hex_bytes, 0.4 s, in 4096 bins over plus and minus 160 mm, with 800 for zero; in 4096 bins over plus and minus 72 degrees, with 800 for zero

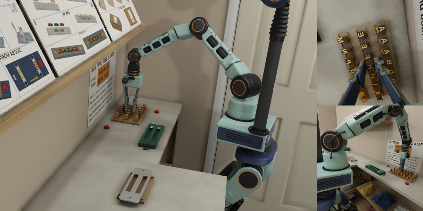R -70 794 2086, 0 100 0, -98 0 18, 24. Base. Camera 1665, 3 35 94, 100 -10 0

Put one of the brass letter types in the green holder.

7FC7FF804800800800E8E800800800
